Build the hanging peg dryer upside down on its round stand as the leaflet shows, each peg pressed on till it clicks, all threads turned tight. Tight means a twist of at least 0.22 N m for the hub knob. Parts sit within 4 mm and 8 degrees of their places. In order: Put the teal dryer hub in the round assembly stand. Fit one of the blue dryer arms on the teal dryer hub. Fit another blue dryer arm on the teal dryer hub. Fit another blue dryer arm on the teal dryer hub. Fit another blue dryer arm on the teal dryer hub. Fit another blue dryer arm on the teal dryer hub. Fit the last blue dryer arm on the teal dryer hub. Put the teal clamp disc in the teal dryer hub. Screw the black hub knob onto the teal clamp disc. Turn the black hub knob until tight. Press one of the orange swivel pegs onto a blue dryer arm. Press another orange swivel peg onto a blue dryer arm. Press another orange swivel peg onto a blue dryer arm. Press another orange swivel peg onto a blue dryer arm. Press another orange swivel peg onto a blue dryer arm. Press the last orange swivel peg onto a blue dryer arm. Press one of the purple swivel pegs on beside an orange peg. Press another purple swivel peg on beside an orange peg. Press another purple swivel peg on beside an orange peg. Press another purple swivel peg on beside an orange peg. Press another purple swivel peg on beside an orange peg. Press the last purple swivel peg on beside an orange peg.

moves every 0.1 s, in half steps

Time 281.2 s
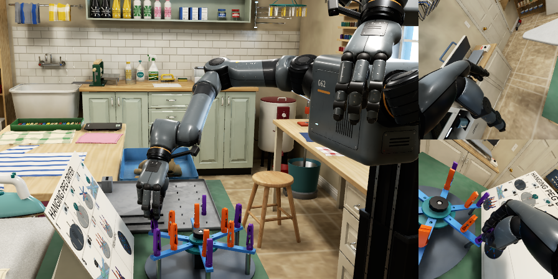C514 R466622531498600494477493403001t518539623i524555624m506558624r486543556e507542633 L555532429500600500546500589096t517513622i529394623m506393625r482393621e657500458

R499502506498470499500
R499500504496464499500
R499500502496466499500e496512491
R500500500498478499500t500524490
hold
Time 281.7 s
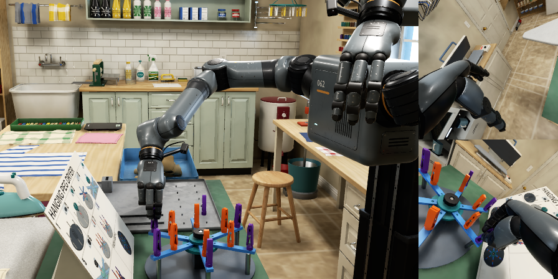C514 R465622532500600491502491400001t518539623i524555624m506558624r486543556e506542630 L555532428501600500546500589096t517513622i529394623m506393625r482393621e657500458

Rt499517493i499491496m500488494
Rt498516494i499492497m500489495
hold
hold
Rt499508497i500496498m500494497
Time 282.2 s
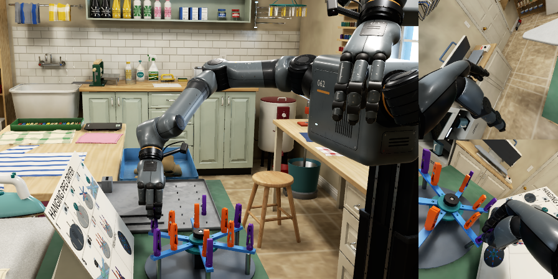C514 R465622532501600491502491400002t517538623i524555624m506558624r486543556e505543630 L555532428501600500546500589096t517513622i529394623m506393625r482393621e657500458

Rt501500500i500500499m500499500
Rt500499500i500501500m500501500
R500496500t500499500i500502500m500501500
R500480502t500498499i500502500m500502499
R500462502i500503500m500502499
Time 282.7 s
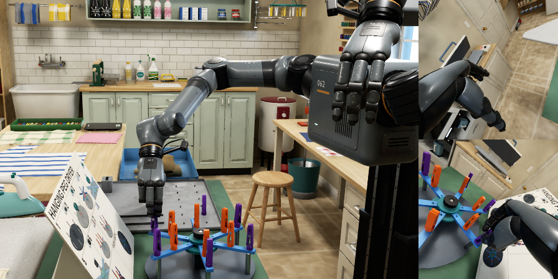C514 R465619532501600491502491400007t518536623i524558624m506561624r486543556e506542631 L555532428501600500546500589096t517513622i529394623m506393625r482393621e657500458

R501450504500496500500t500491500i501509500m500508499r500498504
R507448513500490500500t499490501i501510501m500509500r500497506e505474513
R521460546502472501500m500506501r500497507
R536478582502452501500r500499506
R546496600502436500500r500500504
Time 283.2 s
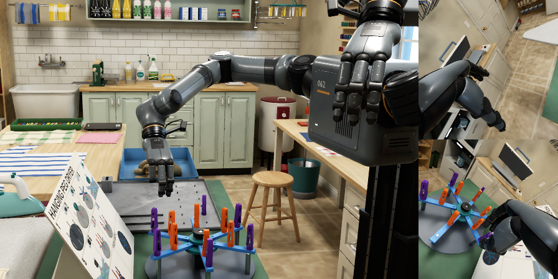C514 R471609545502600492529492405026t517526624i525568625m506569625r487540564e510537638 L555532428501600500546499589096t517513622i529394623m506393625r482393621e657500458

R547510604504430499500t500499500r500500503
R546518600504428499500e512500518
R543522595504428501500r500500501e509496512
R543526593504428501500
R545528594504426501500
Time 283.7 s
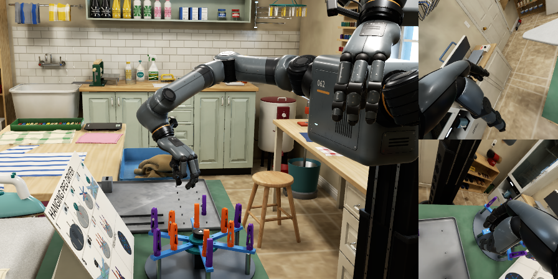C514 R483614572504600497582495443027t517525623i525568625m506569625r487540567e514537644 L555532428501600500546500589096t517513622i529394623m506393625r482393621e657500458

R546532596505426503500
R544538598505428503500
R544546597505432503500
R542550589503438503500e519498520
R533550568502452501500e513500513
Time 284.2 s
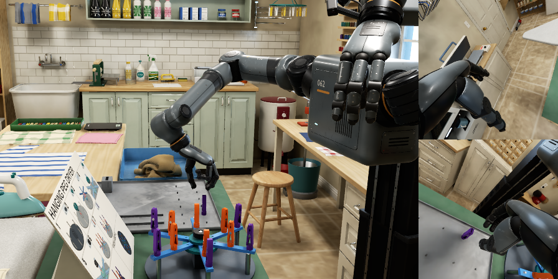C514 R495625597502600501600498502027t517525623i525568625m506569625r487540567e520537650 L555532429501600500546500589096t517513622i529394623m506393625r482393621e657500458

R520544542502468501500
R511528520502482501500
hold
hold
R500500500
Rt500503500i500497500m500496500
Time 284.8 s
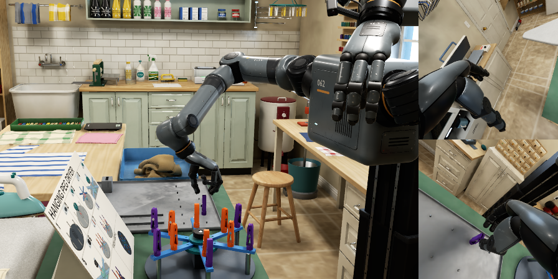C514 R497630600501600502599499513027t517525623i525568625m506569625r487540567e520538650 L555532428501600500546500589096t517513622i529394623m506393625r482393621e657500458

R500508502t500504499m500497499
R500518502t501512497i499493498m500494497r500500498
R500534500t500501500i500498500m500499500r500501500
R500544500t500507499i500496499m500496499r500500499
R500530500t499496502i500502501m500501502r500500501
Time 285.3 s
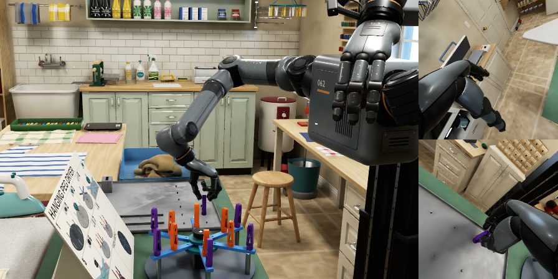C514 R497637601501600502599499513015t517532622i525563624m506564624r487541566e519542649 L555532428501600500546500589096t517513622i529394623m506393625r482393621e657500458

Rt500502500i500499500m500499500
Rt500496501i500503501m500502501
Rm500501500
Rt500501500i500498500m500498500
Rt500504500i499494500m500495500
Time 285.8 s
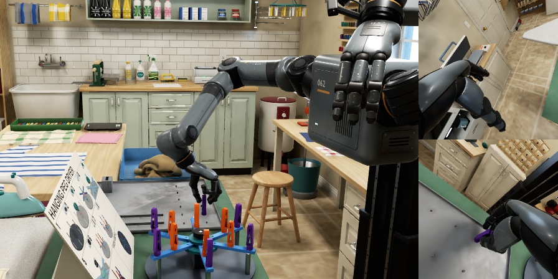C514 R497638601501600502599499513017t517530623i525564625m506564624r487540567e519543649 L555532428501600500546500589096t517513622i529394623m506393625r482393621e657500458

hold
Rt500503500i499494500m500495500
Rt500499500i500499499m500495500
Rm500495500
Rt501506499i500496499m500498499
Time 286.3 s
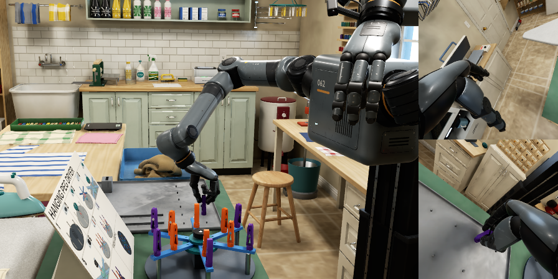C514 R497638601501600502599499513010t517532624i525559624m506557625r487540567e519543649 L555532428501600500546500589096t517513622i529394623m506393625r482393621e657500458

Rt502518495i499490498m500495497r500500497
R500498500t502518494i499490497
R499478494t502518493i499489496m500493496r500500497
R496454482t502519493r500500497
R493444454i499487495m500495498r500500497
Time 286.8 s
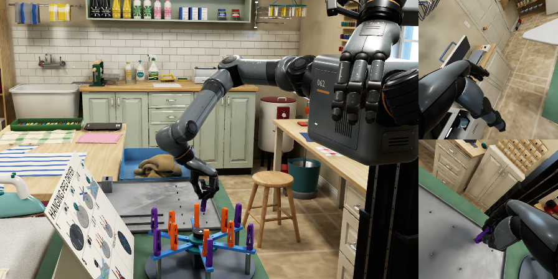C514 R496633599501600502599499513001t516538622i524557625m506553622r487540563e519541649 L555532429501600500546500589096t517513622i529394623m506393625r482393621e657500458

R492446424i499486495m500496499r500500497
R488450408500498500500r500500497e461500458
R485454403t504516494
R487460404500498498500t505516494m500497498r500501498
R487462402i499485494r500501498
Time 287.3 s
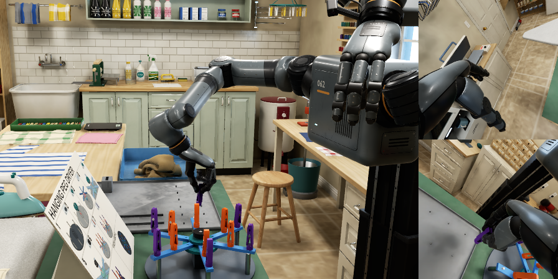C514 R493620575501600502599499515002t515537622i524558625m506553623r487541559e510542638 L555532428501600500546500589096t517513622i529394623m506393625r482393621e657500458

R487468402t505518493
R488474406t505516494m500498499r500501499
R490492424
R493510446r500501499e483510455
R496512474498498500500t505519493i499483493m500497498
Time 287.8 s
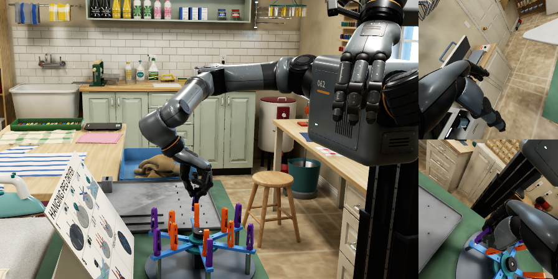C514 R490616553501600502599499515002t516537622i524558625m506553623r487542557e502546621 L555532428501600500546500589096t517513622i529394623m506393625r482393621e657500458

Rt505516494i499484494m500498499
hold
hold
hold
Ri499484493
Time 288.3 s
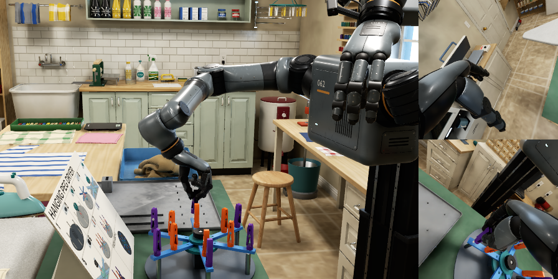C514 R490616552501600501599499516002t516537622i524558626m506553623r486542556e501546620 L555532429501600500546500589096t517513622i529394623m506393625r482393621e657500458

R500502498502506500500
R498506499505516495500
R498506499506522492500
R496506499506524492500
R496506499506524492500
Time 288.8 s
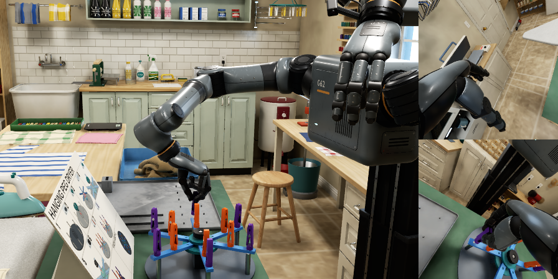C514 R490618552506600505600494501002t516537622i524558625m506553623r486542556e501547619 L555532429501600500546500589096t517513622i529394623m506393625r482393621e657500458

R498506499508524490500
R498506499506520492500t506516494i499483493m500499500
R500506500
R500506500
R500508500
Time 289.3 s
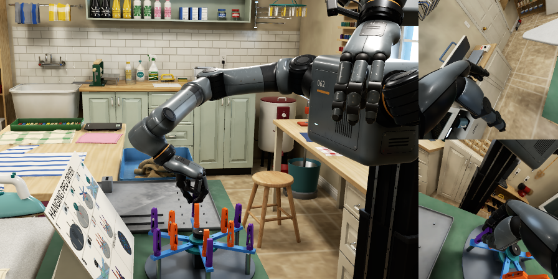C514 R489619552511599508599490487002t516537622i524558625m506553623r486542556e501549619 L555532428501600500546500589096t517513622i529394623m506393625r482393621e657500458

R500506500
Rt506517494i499482493
Rt506520492i498481492m500497499
Rt506523491i498479491m500496498
Rt507524490i498478490
R500506502
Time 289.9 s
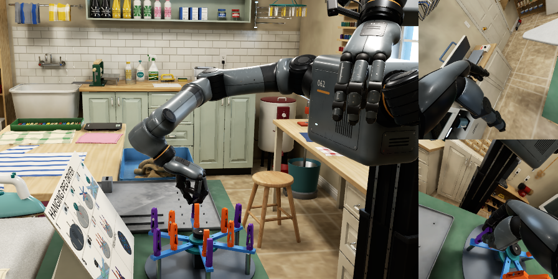C514 R489620551511599508599490487001t516538622i524558625m506552623r486542556e501549618 L555532428501600500546500589096t517513622i529394623m506393625r482393621e657500458

R500512500
R500518500
R500522502
R499520502
hold
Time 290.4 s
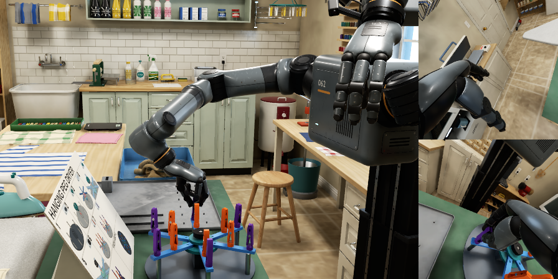C514 R489622551511599508599490487001t516538622i524558625m506552623r486542556e501550618 L555532428501600500546500589096t517513622i529394623m506393625r482393621e657500458

R500510502
R500504502
R500502500t507523490i498477489m500498499
R501502498e497494495
R503502495
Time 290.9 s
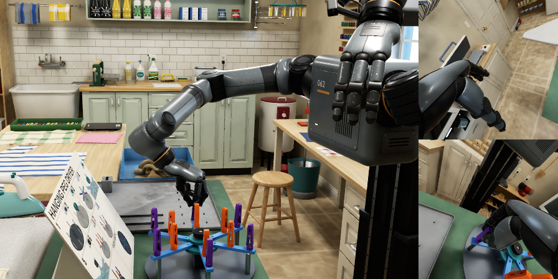C514 R489622551511599508599490487001t516538622i524558625m506552623r486542556e501549618 L555532428501600500546500589096t517513622i529394623m506393625r482393621e657500458

hold
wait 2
Rt504512496i499488496m500499500
R500500500t499500500i500499500m500499500
Rt500499500i500501500m500501500
R502496500t500499500i500501500m500502500
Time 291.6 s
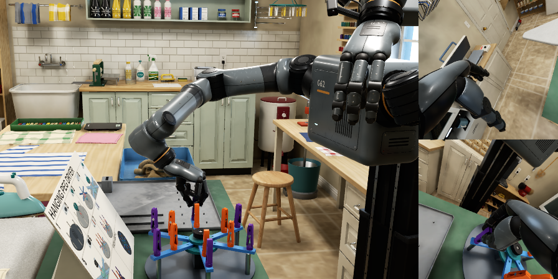C514 R489621551511599508599490487004t516536623i525560626m506552623r486542556e501549618 L555532428501600500546500589096t517513622i529394623m506393625r482393621e657500458

R502480500t501498500i500502500m500503500
R500462500t500498500i500502500m500504500
R499450502t501491500i501508499m500511501r500499504
R496446509500502500500t500486500i501512499m500516501r500498506
R483444531497506503500t500486500i501512499m500516501r500498508
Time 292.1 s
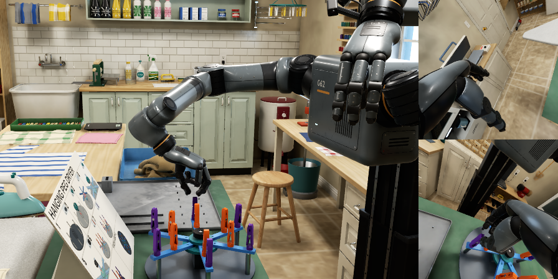C514 R489611552511599508599490487022t517527623i525568625m506564624r487541560e501545620 L555532428501600500546500589096t517513622i529394623m506393625r482393621e657500458

R470444554496510507500m500511501e519462553
R459448571496514509500t500496501r500500504e524458558
R457456578496516507500e527466555
R455462579494514508500e531474552
R454470575496514509500r500500501e526476541
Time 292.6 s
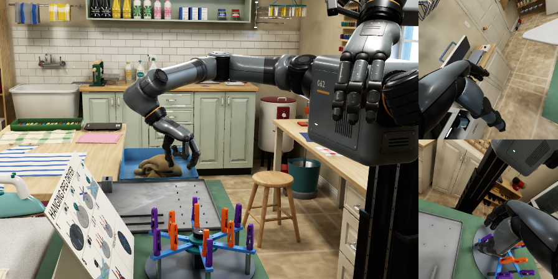C514 R478598570504600502597497475040t516518624i526575625m506575625r487540566e508535636 L555532429501600500546500589096t517513622i529394623m506393625r482393621e657500458

R463488562497510507500
R473502543499506504500
R485506522
R496504507
hold
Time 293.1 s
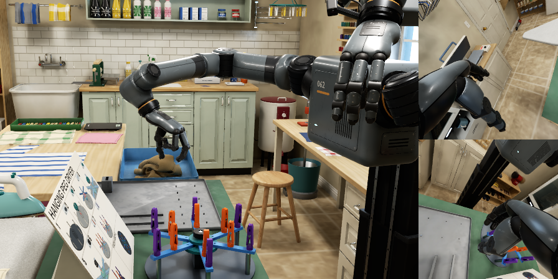C514 R472597580500600500595500469040t516518624i526575625m506575625r487540567e512534640 L555532429501600500546500589096t517513622i529394623m506393625r482393621e656501458

hold
hold
hold
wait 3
R500500500500502500500
hold
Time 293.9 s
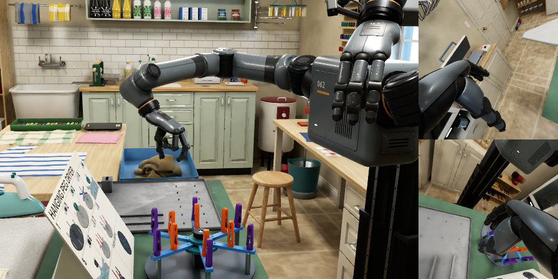C514 R472597580500600500595500469040t516518624i526575625m506575625r487540567e512534640 L555532428501600500546500589096t517513622i529394623m506393625r482393621e656501458

hold
hold
hold
hold
hold
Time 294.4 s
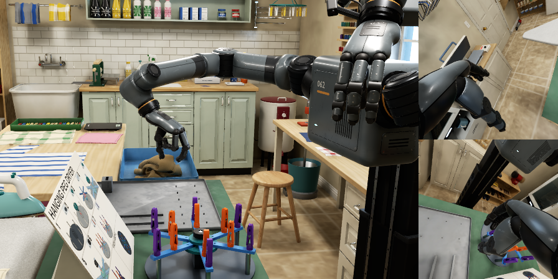C514 R472597580500600500595500469040t516518624i526575625m506575625r487540567e512534640 L555532428501600500546500589096t517513622i529394623m506393625r482393621e656501458

hold
hold
hold
hold
hold
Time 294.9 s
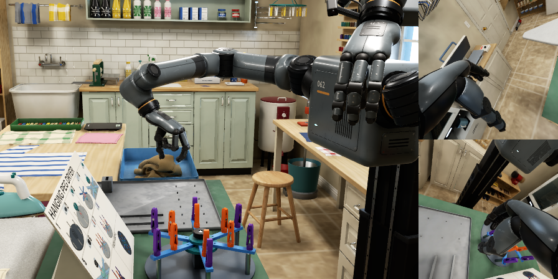C514 R472597580500600500595500469040t516518624i526575625m506575625r487540567e512534640 L555532428501600500546500589096t517513622i529394623m506393625r482393621e656501458

done
